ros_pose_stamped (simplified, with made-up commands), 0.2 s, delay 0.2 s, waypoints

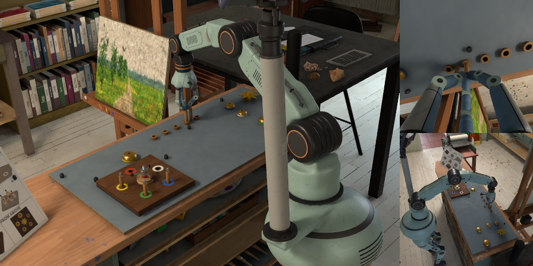R 632 -95 990, 1 -1 -100, 73 68 0, 2, tips 0 -8 147, 9 5 147, -8 4 147. Base. Camera -737 1057 1877, 65 -58 -49, -68 -73 -3
pose: {position: {x: 0.6317, y: -0.0953, z: 0.9898}, orientation: {x: 0.399, y: 0.917, z: -0.002, w: 0.006}}
gripper: {position: 0.0017}
thumb: {thumb_x: 0.0000, thumb_y: -0.0076, thumb_z: 0.1466}
index: {index_x: 0.0089, index_y: 0.0052, index_z: 0.1468}
middle: {middle_x: -0.0077, middle_y: 0.0040, middle_z: 0.1472}
base: {forward: 0.0000, left: 0.0000, turn_left: 0.000}

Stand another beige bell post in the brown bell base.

pose: {position: {x: 0.5929, y: -0.0048, z: 1.0198}, orientation: {x: 0.394, y: 0.919, z: -0.003, w: 0.005}}
gripper: {position: 0.0000}
thumb: {thumb_x: 0.0000, thumb_y: -0.0038, thumb_z: 0.1449}
index: {index_x: 0.0024, index_y: 0.0016, index_z: 0.1434}
middle: {middle_x: -0.0012, middle_y: 0.0007, middle_z: 0.1437}
base: {forward: -0.0007, left: -0.0003, turn_left: 0.000}
